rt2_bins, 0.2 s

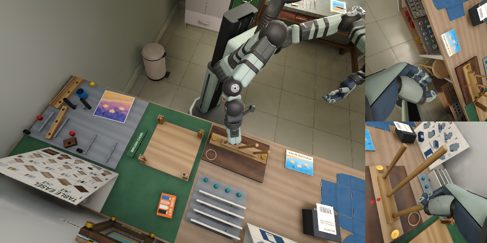R 360 -397 224, -14 21 -97, 88 -43 -22, 0, tips 29 55 86, 17 36 53, 4 34 53, -8 32 49. L 474 141 244, -32 -91 -27, -39 -14 91, 20, tips 12 -23 105, 18 -55 105, 4 -55 105, -10 -56 102. Base. Camera 431 -751 962, -33 26 -91, 57 82 3

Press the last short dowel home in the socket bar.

0 128 129 125 128 128 128 255 128 128 128 128 128 128 128 128 128 128 128 128 128 128 128 128 128 128 194 128 128 128 128 128 128 128 128 128 128 128 128 128 128 128
